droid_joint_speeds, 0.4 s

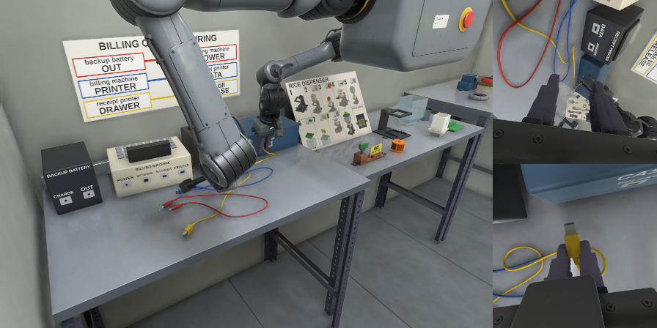R joints 62 -12 -100 70 -74 -42 171, 393 136 79, 30 0 -95, -1 -100 0, 16. L joints -8 95 -97 118 63 17 -27, 177 406 160, 74 -43 -51, 53 -8 84, 40. Torso joints 588. Base. Camera -463 738 560, 75 -47 -46, -53 -85 -1

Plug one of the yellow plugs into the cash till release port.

[-0.02, 0.29, -0.04, 0.23, 0.11, -0.04, -0.09, 1.00, 0.00, 0.00, 0.00, 0.00, 0.00, 0.00, 0.00, 0.58, 0.000, 0.000, 0.000, 0.000]
